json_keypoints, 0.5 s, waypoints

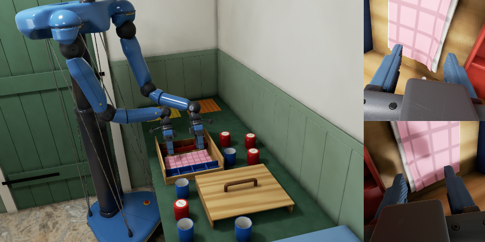R 413 3 56, 25 -34 -91, 55 -72 42, 55. L 549 106 57, 25 -34 -91, -55 72 -42, 60. Base. Camera 1163 -1266 955, -42 80 -44, 90 43 -8
{"right": {"points": [382.9, 42.8, 165.2, 392.9, 29.5, 40.6, 433.9, -24.3, 72.0]}, "left": {"points": [519.2, 146.6, 165.7, 527.4, 135.4, 39.9, 571.6, 77.4, 73.5]}, "base": [0.0, 0.0, 0.000]}

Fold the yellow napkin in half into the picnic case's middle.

{"right": {"points": [379.2, 48.9, 201.9, 387.2, 38.0, 76.2, 431.2, -19.6, 109.3]}, "left": {"points": [515.1, 151.9, 201.8, 522.6, 141.2, 75.9, 566.9, 83.1, 109.1]}}
